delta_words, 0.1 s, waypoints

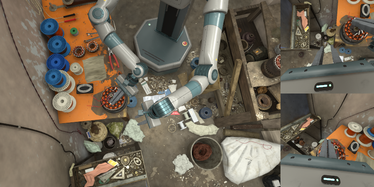R -157 1029 184, -60 60 -53, -66 0 75, 4. L -8 1017 80, -43 89 -15, -32 0 95, 30. Camera 1897, 0 97 22, 100 0 0

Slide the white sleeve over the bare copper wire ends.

R down 2 tipright 1 close 4 L right 0 tipaway 0
